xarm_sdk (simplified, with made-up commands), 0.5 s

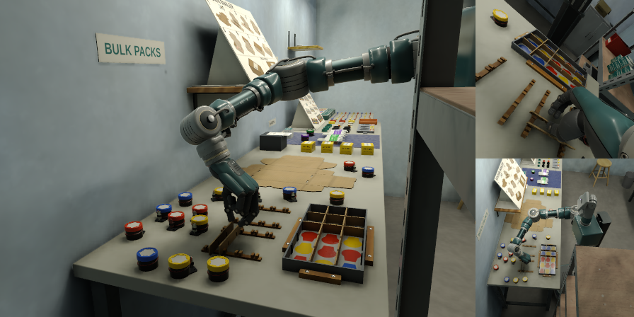R 517 6 52, 15 -4 -99, -95 26 -16, 12, tips 15 34 124, 24 60 125, 6 60 125, -10 40 66, -22 39 60. Base. Camera 427 739 367, 11 -97 -23, -99 -11 -3
arm.set_servo_cartesian([516.8, 5.8, 52.3, -171.0, -0.2, -105.2])
arm.set_gripper_position(102)
arm.move_thumb(14.9, 33.6, 124.2)
arm.move_index(23.6, 60.3, 125.1)
arm.move_middle(6.2, 60.0, 125.4)
arm.move_ring(-9.8, 40.3, 65.8)
arm.move_little(-21.5, 38.7, 59.6)
base.move(0.0, 0.0, 0.0)

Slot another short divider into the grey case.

arm.set_servo_cartesian([516.2, 3.6, 29.8, -171.0, -0.2, -105.2])
arm.set_gripper_position(106)
arm.move_thumb(14.9, 33.1, 123.6)
arm.move_index(23.6, 60.4, 125.1)
arm.move_middle(6.1, 59.8, 124.6)
arm.move_ring(-9.8, 40.3, 65.5)
arm.move_little(-21.3, 38.7, 59.6)
base.move(0.1, 0.0, 0.0)
